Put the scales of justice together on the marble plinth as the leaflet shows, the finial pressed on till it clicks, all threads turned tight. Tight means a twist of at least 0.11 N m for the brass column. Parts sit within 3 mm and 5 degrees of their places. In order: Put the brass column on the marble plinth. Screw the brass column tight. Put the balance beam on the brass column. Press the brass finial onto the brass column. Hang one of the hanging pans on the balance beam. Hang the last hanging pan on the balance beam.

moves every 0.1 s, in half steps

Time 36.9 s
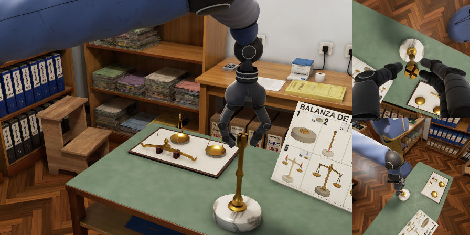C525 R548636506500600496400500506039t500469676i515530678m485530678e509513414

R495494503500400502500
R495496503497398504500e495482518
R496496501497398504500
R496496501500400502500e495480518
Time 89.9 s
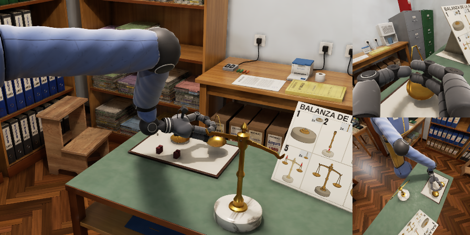C525 R537674607593517533528525407000t500489658i515508660m485508660e487570509

hold
hold
hold
Re505504497
Re515514478
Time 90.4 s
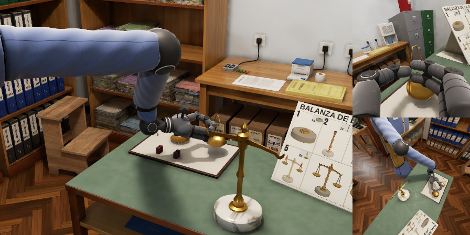C525 R537674607593517533528525407000t500489658i515508660m485508660e487570508

Re521520467
Re523518465
Re519514468
Ri500496498e518510472
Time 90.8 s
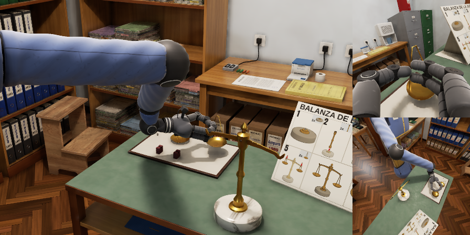C525 R537675607593517532527524407000t500489658i515508660m485508660e492576499

R496496499e514508474
Re514508476
Re511508479
Re509506481
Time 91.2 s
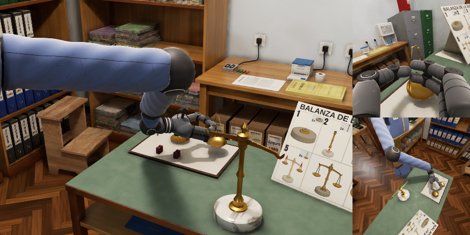C525 R537675607593517532528524407000t500489658i515508660m485508660e496579492

R496494499e507506483
Re507508483
Re506510485
Re504512486
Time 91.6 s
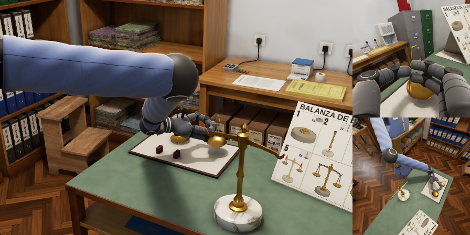C525 R537674607593517532528525407000t500489658i515508660m485508660e498581487

hold
Re502516488
hold
Re500524486
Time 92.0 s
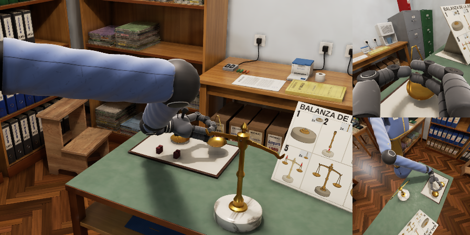C525 R537675607593517532528524407000t500489658i515508660m485508660e499584484

R496494497
R494486489
R488464482500496498500
R483438465500494500500
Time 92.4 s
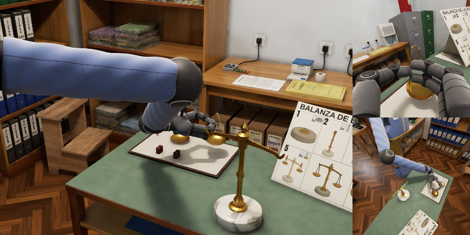C525 R535670604592517534530524408000t500489658i515508660m485508660e500582481

R479414450500492500500
R476396442500490500500
R473390437500490500500
R473386433500490498500
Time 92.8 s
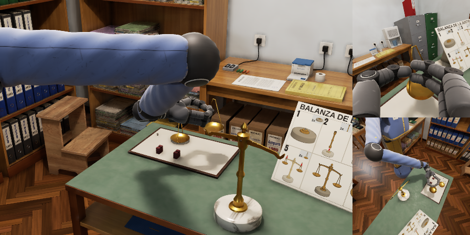C525 R530649592589517541537525410000t500489658i515507660m485508660e508564468

R476388432498490498500
R481390426498490500500
R483398423500490500500
R489412426500490500500
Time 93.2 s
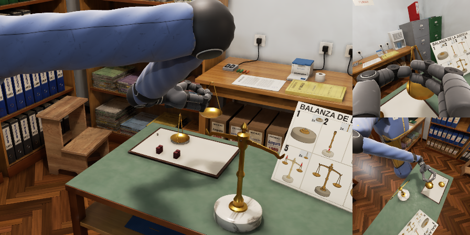C525 R527628577586517549544524414000t500489658i515508660m485508660e513542450

R493426436500490498500e504416434
R496438443500492500500e497424439
R499454453500494500500e494434457
R499464465500496498500e498460471
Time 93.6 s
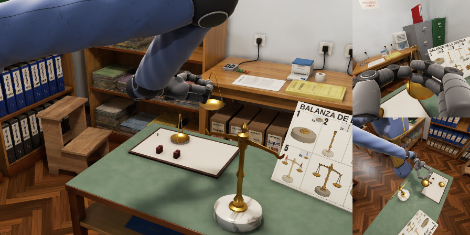C525 R526616566582517554549524417000t500489658i515508660m485508660e512524439

R498476473500496498500i500496497m500498500e506506460
R500476470500496500500e508530445
R501474466500496498500e509522451
R501472468502496498500e504504462
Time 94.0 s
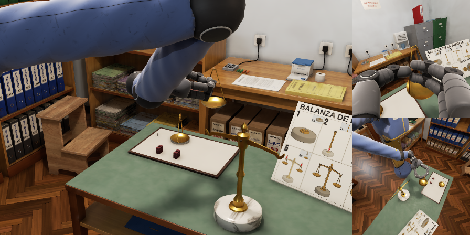C525 R527612560581518556551524418000t500489658i515507660m485507660e513528427

R498472471500494498500e497502449
R502462458500492498500e497508411
R508458434500490498500e491520367
R510456421502488498500e483528344
